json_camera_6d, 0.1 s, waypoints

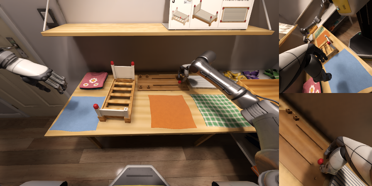R 330 -115 738, -1 71 70, -22 -69 69, 25, tips 14 22 134, 17 79 135, 7 47 80, -11 44 71. L -393 -13 427, 0 60 80, -100 1 -1, 49, tips 13 -18 134, 25 -84 135, 6 -83 135, -11 -84 131. Base. Head 0 45. Camera 1277, 0 -70 -71
{"right": {"position": [0.330, -0.115, 0.738], "rotation": [-0.975, 0.149, -0.163, -0.221, -0.686, 0.694], "gripper": 0.025, "thumb": [0.014, 0.022, 0.134], "index": [0.017, 0.079, 0.135], "middle": [0.007, 0.047, 0.080], "ring": [-0.011, 0.044, 0.071]}, "left": {"position": [-0.393, -0.013, 0.427], "rotation": [0.012, 0.803, -0.595, -1.000, 0.010, -0.006], "gripper": 0.049, "thumb": [0.013, -0.018, 0.134], "index": [0.025, -0.084, 0.135], "middle": [0.006, -0.083, 0.135], "ring": [-0.011, -0.084, 0.131]}, "base": [0.000, 0.000, 0.000], "head": [0.001, 0.786]}

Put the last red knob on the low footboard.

{"right": {"position": [0.330, -0.103, 0.754], "rotation": [-0.975, 0.152, -0.161, -0.222, -0.688, 0.691], "gripper": 0.024, "thumb": [0.014, 0.022, 0.134], "index": [0.017, 0.079, 0.135], "middle": [0.007, 0.047, 0.079], "ring": [-0.011, 0.044, 0.071]}, "left": {"position": [-0.393, -0.013, 0.427], "rotation": [0.012, 0.803, -0.596, -1.000, 0.010, -0.006], "gripper": 0.049, "thumb": [0.014, -0.019, 0.134], "index": [0.025, -0.083, 0.135], "middle": [0.006, -0.083, 0.135], "ring": [-0.011, -0.084, 0.131]}, "base": [0.000, 0.000, 0.000], "head": [0.008, 0.785]}
